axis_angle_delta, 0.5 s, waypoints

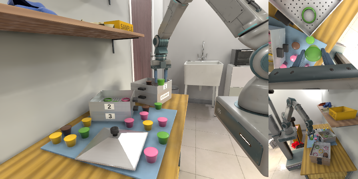R 409 -343 191, -1 1 -100, -94 -34 0, 47. Camera 402 543 382, 18 -95 -27, -98 -18 -4

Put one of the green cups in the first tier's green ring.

position: 4.4 -10.3 -0.6; rotation: -0.71 -0.70 0.07 0.2; gripper: 4.6
